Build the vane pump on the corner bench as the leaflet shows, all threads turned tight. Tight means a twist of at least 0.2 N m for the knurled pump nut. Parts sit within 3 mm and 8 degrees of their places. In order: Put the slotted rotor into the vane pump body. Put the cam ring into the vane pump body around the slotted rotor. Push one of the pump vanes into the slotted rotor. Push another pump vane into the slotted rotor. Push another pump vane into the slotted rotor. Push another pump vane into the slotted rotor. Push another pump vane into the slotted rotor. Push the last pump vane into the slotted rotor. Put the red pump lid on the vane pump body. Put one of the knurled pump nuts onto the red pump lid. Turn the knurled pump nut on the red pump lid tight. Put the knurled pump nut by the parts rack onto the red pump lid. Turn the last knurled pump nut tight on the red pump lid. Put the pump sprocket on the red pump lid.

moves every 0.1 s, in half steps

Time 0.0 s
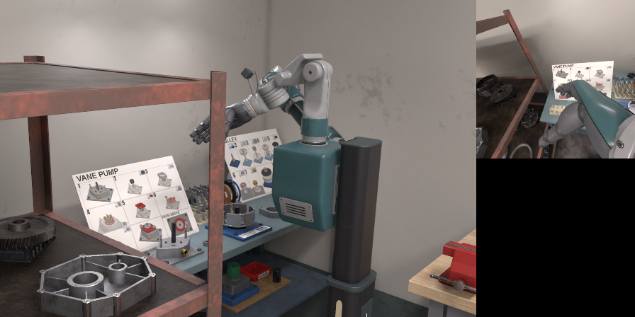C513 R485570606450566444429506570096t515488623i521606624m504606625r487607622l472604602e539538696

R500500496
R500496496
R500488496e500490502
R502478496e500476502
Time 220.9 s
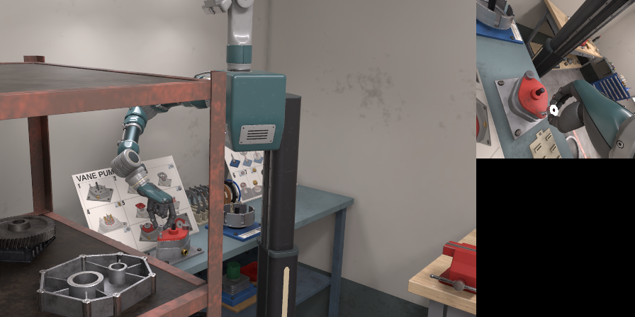C513 R449647637504599487599494491017t514531624i523563625m506563625r490543556l478542551e422562714

R486498466500490502500 B491498475
R486498464500492500500 B491498474
R486500464500492500500 B491498474
R488500466500490500500 B491498475
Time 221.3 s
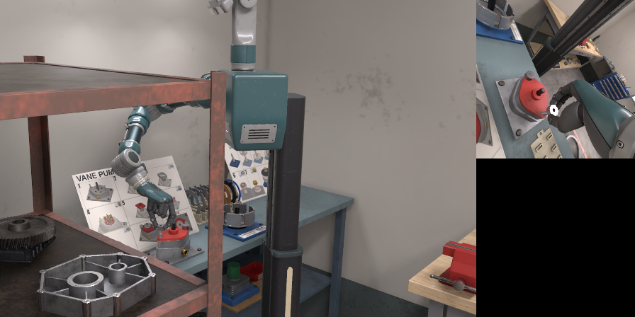C513 R449647638504599487599495490017t514531624i523563625m506563625r490543556l478542551e426562715

R486498464500490500500 B491498475
R486498464502490500500 B490499475
R486498466500490502500t501519494m500490496 B491499476
R488498466500490502500 B491498477
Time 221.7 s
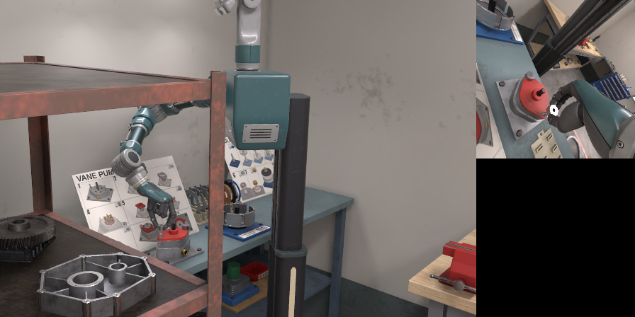C513 R449647638504599487599495490017t514531624i523563625m506563625r490543556l478542551e431564715

R488500468500492500500 B492498477
R486500470500492500500 B492498477
R488500472500492500500 B492499478
R490498470500492500500 B492499480
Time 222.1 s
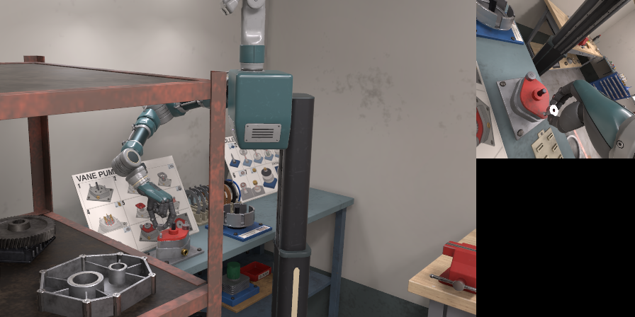C513 R449647638504599487599495490017t514531624i523562625m506563625r490543556l478542551e436565716

R492498472500492500500e484496468 B493499481
R492498474500492502500e486498470 B494498482
R488500476500494502500e490502476 B494498483
R490500480500494500500e490502476 B494499485
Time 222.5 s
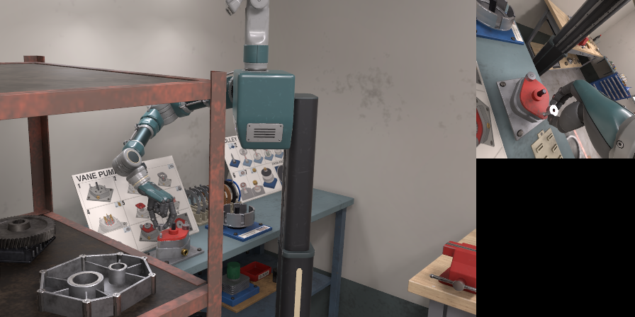C513 R449647638504599487599495490017t514531624i523562625m506563625r490543556l478542551e439565715

R494500482e490502476 B495499487
R496498480500496500500 B495499488
R496498482500496500500 B496499489
R496500486500496500500 B497500491
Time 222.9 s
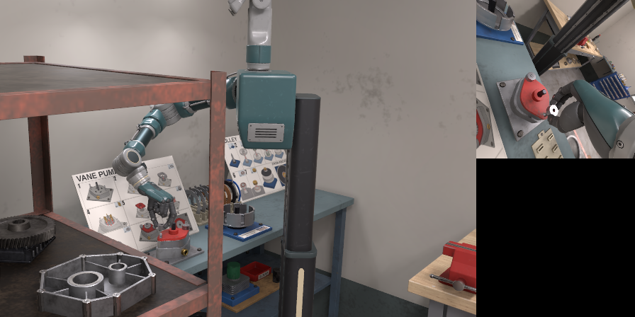C513 R449647638504599487599494490017t514531624i523562625m506563625r490543556l478542551e442566715

R496500490 B498500493
R496500492502498502500 B498500494
R500498492 B498499496
R502498494500498500500 B499499498
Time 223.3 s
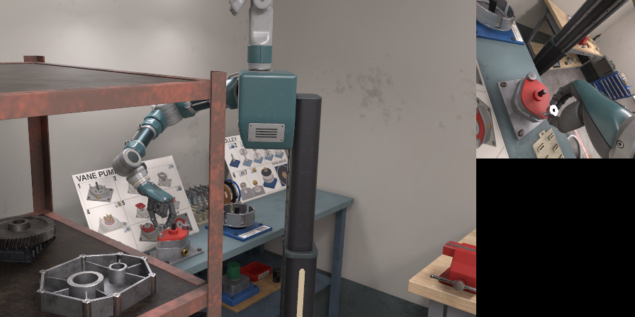C513 R449647639503599487599495489017t514531624i523562625m506563625r490543556l478542551e444566714

hold
hold
hold
hold
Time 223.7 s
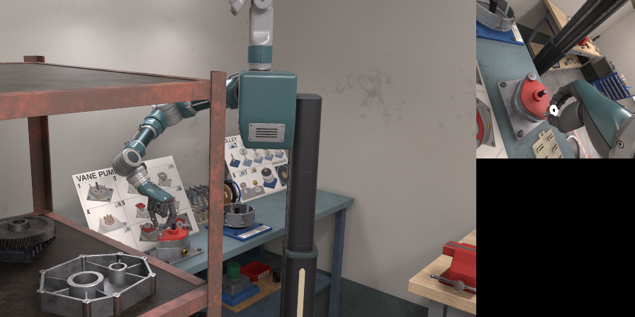C513 R449647639504599487599495490017t514531624i523562625m506563625r490543556l478542551e444566714

hold
R502504494502500500500
R500510492
R500516488504500498500
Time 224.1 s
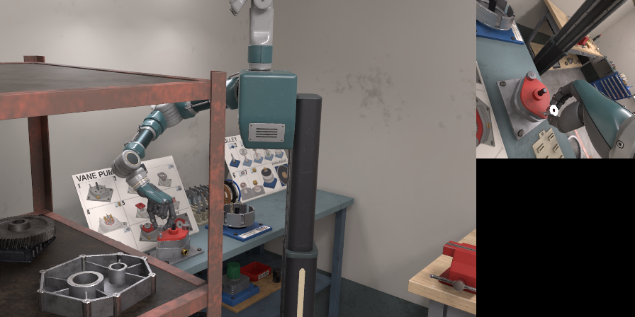C513 R449648638504599488599495490017t514531624i523562625m506563625r490543556l478542551e443567713

R500516490504500498500
R500514492
R502512498
R502510500
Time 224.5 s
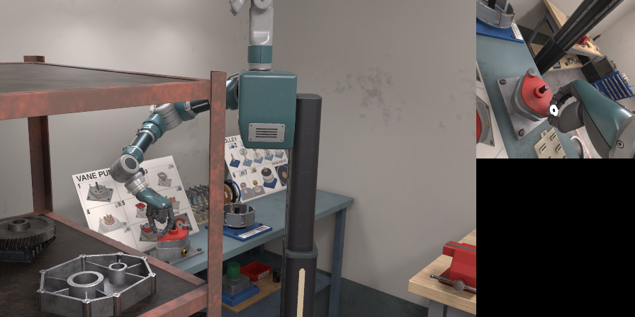C513 R449651637505599489599494490017t514531624i523562625m506562625r490543556l478542551e443569710

R502510498
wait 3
R502500496t501515496i499492498m500493497
R502502496t500505499i500497499m500497499
Rt500499500i500501500m500501500
